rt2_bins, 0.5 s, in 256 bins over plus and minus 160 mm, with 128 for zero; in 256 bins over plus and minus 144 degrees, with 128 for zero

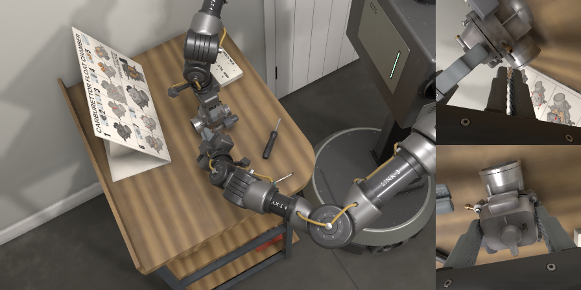R 583 -124 876, 0 0 -100, 23 -97 0, 66. L 610 -48 868, 9 -93 -35, 73 30 -61, 5. Base. Camera 623 654 1989, -3 -50 -86, -96 26 -12

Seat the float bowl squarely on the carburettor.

0 127 128 128 128 128 128 66 128 128 128 128 128 128 237 128 128 128
